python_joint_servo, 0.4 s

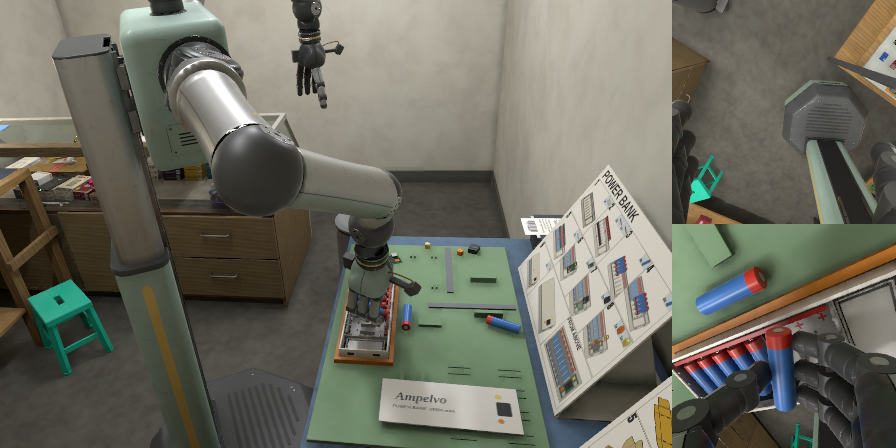R joints 67 93 -102 129 -49 -10 -102, 304 -356 62, 8 24 -97, -76 -61 -22, 14, tips 0 -17 145, 23 14 146, 0 14 146, -23 14 146. L joints -28 133 30 129 -61 25 -113, 414 298 302, 0 0 -100, 0 -100 0, 126, tips 0 76 145, 23 -74 147, 0 -74 147, -23 -74 147. Torso joints 796. Base. Camera 0 -1123 735, 26 83 -50, 94 -34 -7
right.servo_j([1.171, 1.616, -1.782, 2.249, -0.860, -0.181, -1.777])
right.gripper.move(0.014)
right.move_thumb(0.000, -0.017, 0.145)
right.move_index(0.023, 0.014, 0.146)
right.move_middle(0.000, 0.014, 0.146)
right.move_ring(-0.023, 0.014, 0.146)
left.servo_j([-0.482, 2.319, 0.526, 2.260, -1.063, 0.430, -1.965])
left.gripper.move(0.126)
left.move_thumb(0.000, 0.076, 0.145)
left.move_index(0.023, -0.074, 0.147)
left.move_middle(0.000, -0.074, 0.147)
left.move_ring(-0.023, -0.074, 0.147)
torso.move(0.796)
base.move(0.000, 0.000, 0.000)

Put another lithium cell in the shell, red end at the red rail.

right.servo_j([1.129, 1.622, -1.788, 2.300, -0.793, -0.265, -2.141])
right.gripper.move(0.000)
right.move_thumb(0.000, -0.006, 0.141)
right.move_index(0.023, 0.008, 0.144)
right.move_middle(0.000, 0.008, 0.144)
right.move_ring(-0.023, 0.009, 0.145)
